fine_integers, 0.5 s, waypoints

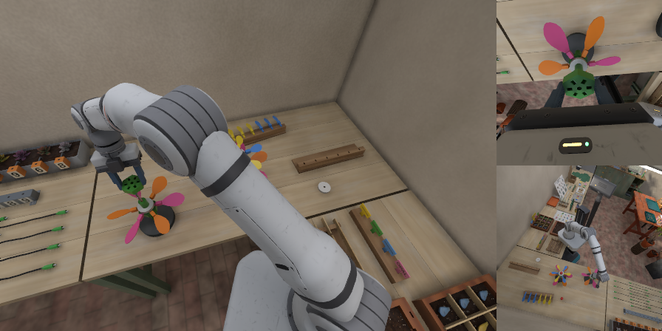R 272 582 238, -23 -13 -96, 46 -89 1, 55. Base. Head 11 53. Camera -4 165 801, 59 12 -80, 20 -98 0
27212,58172,23830,29595,7262,-3931,5470,0,0,0,1995,9304

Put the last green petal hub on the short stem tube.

25334,57308,21896,29509,7514,-3919,4494,20,1,2,1994,9304
